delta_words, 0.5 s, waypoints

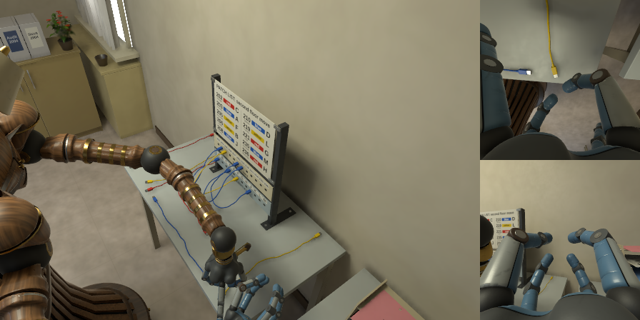R 102 919 497, 59 -42 69, 73 64 -23, 50, tips 0 -34 178, 35 0 179, 0 35 179, -35 0 179. L -39 1160 630, 0 100 0, 100 0 -8, 20, tips 0 20 163, 144 0 160, 0 -20 162, -144 0 160. Base. Camera 2049, 1 65 76, 100 -2 0

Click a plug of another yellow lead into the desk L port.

R right 0 close 1i500500500m500500500r500500500 L right 1 down 39 away 1 cw 28 open 1t500500499i504500496m500500500r497500497 B500500500
